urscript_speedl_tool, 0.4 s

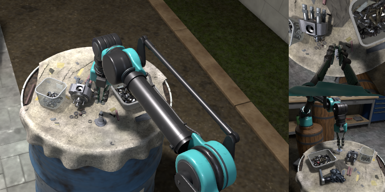R -58 929 941, -6 99 12, 99 8 -15, 10. Camera 1009, 7 69 72, 99 -11 0

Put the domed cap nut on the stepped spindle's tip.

speedl(in_tool([-0.068, 0.017, -0.045, -0.09, -0.18, -0.66]), a=5)
rq_move(237)
